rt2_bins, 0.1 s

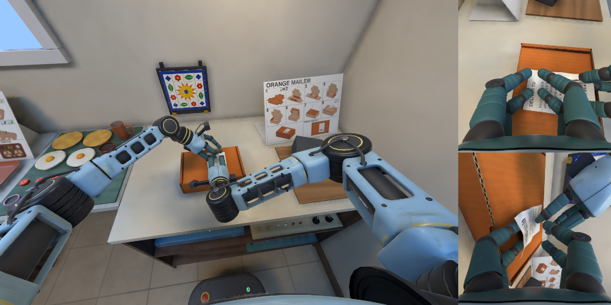R 494 -14 110, 89 2 -46, 46 1 89, 30, tips 18 -27 131, 19 20 131, -19 20 131, -19 -25 132. L 576 -18 102, 8 -70 -71, -99 -11 -1, 8, tips 19 12 131, 19 -12 131, -19 -10 130, -19 13 131. Base. Head -8 48. Camera 131 -10 584, 66 -9 -74, -14 -99 0

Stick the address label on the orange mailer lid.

0 125 128 128 128 131 128 191 128 129 128 128 128 128 128 127 128 128 129 128 128 128 128 128 128 128 237 128 128 128 128 128 128 128 128 128 128 128 128 128 128 128 128 128
